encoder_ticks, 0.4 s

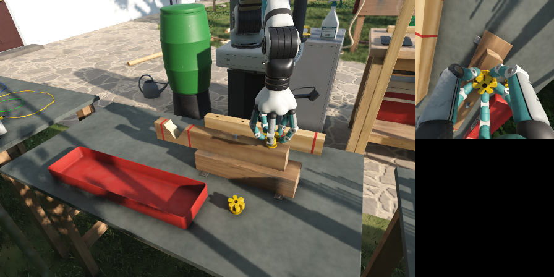R joints -27 35 94 0 51 54, 568 265 173, -1 0 -100, 89 -45 -1, 38, tips 0 -28 147, 27 -8 147, 15 22 146, -15 22 146, -28 -9 146. Torso joints 719. Base. Camera 1178 403 584, -72 -41 -56, -46 89 -6
1737,2446,3123,2052,2625,2658,38,0,-28,147,27,-8,147,15,22,146,-15,22,146,-28,-9,146,719,0,0,2048

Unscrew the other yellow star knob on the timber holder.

1737,2447,3120,2051,2627,2091,23,0,-15,141,11,-5,139,12,8,140,-11,9,141,-12,-4,139,719,0,0,2048
